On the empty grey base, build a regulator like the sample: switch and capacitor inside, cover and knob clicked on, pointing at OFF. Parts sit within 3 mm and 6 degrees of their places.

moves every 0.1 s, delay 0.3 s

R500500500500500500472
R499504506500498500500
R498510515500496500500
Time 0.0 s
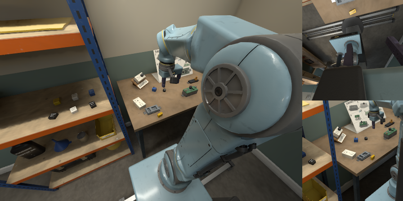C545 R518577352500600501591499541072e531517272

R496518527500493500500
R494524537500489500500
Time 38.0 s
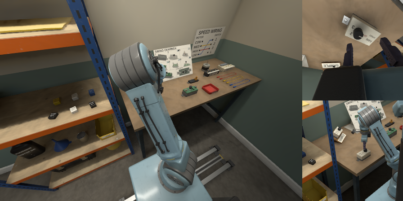C545 R509621376500600500457500410060e491531308

R500495501
R500498499
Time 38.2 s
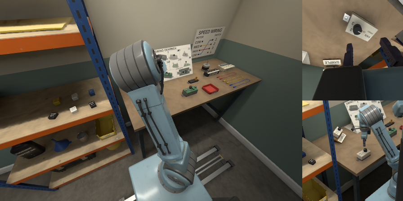C545 R509615376500600500457500410060e492529305

hold
hold
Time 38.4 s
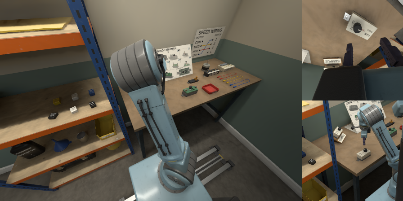C545 R509613376500600500457500410060e493528304

hold
hold
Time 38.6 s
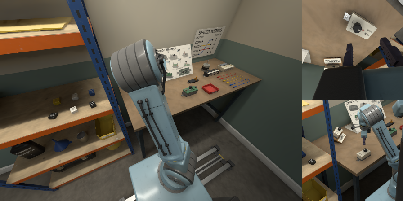C545 R509613376500600500457500410060e494528303

hold
hold
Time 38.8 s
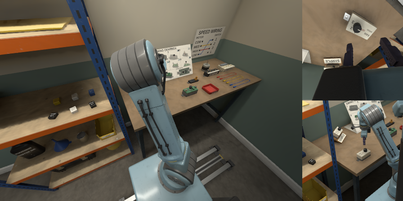C545 R509613376500600500457500410060e494528303

hold
hold
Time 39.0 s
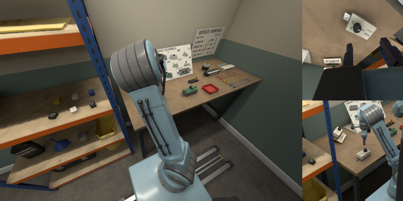C545 R509613376500600500457500410060e494528303

hold
hold
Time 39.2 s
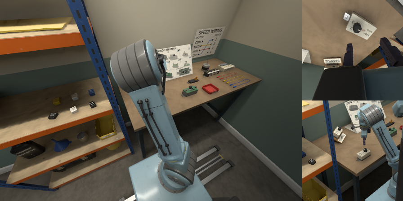C545 R509613376500600500457500410060e494528303

done
